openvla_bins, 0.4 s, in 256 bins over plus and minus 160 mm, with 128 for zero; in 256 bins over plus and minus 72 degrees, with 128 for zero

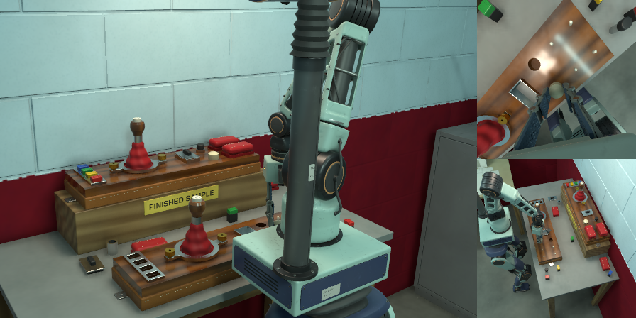R 114 170 1522, -3 95 32, 100 0 10, 32. Base. Camera 751, 3 -95 -32

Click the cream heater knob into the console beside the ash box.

128 136 131 128 128 128 42 128 128 128
